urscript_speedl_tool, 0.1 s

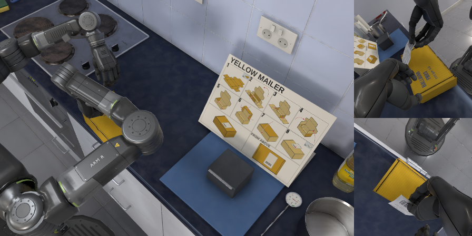R -232 923 754, 61 57 55, -43 82 -38, 0, tips 15 42 123, 20 53 125, 4 52 125, -12 48 122, -27 50 109. L -274 944 892, -13 98 -11, -63 0 77, 31, tips 15 -24 124, 21 -70 125, 4 -70 125, -12 -71 122, -27 -73 109. Base. Camera 1108, 1 80 61, 100 -1 0

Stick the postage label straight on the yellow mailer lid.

speedl(in_tool([0.009, 0.117, 0.094, 0.01, 0.21, -0.31]), a=5) # right
rq_move(255) # right
set_thumb([0.000, 0.000, 0.000]) # right
set_index([0.000, 0.000, 0.000]) # right
set_middle([0.000, 0.000, 0.000]) # right
set_ring([0.000, 0.000, 0.000]) # right
set_little([0.000, 0.000, 0.000]) # right
speedl(in_tool([-0.021, -0.205, 0.018, 0.00, 0.00, 0.00]), a=5) # left
rq_move(167) # left
set_thumb([0.000, 0.000, 0.000]) # left
set_index([0.000, -0.015, -0.001]) # left
set_middle([0.000, -0.025, 0.002]) # left
set_ring([0.000, -0.018, 0.000]) # left
set_little([0.000, -0.012, 0.000]) # left
set_base([0.000, 0.000, 0.00])
